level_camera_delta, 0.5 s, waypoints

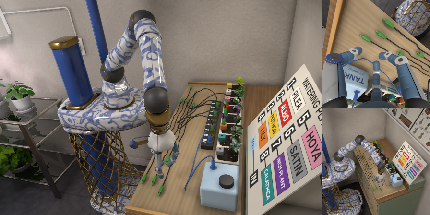R -53 562 590, -1 100 1, 26 -1 96, 35, tips 0 -45 147, 13 8 147, -14 8 147. Base. Camera 661, -6 50 87, 99 11 0

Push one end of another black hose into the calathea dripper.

R488532486499503500501t500500500i500501500m500500500 B500500500
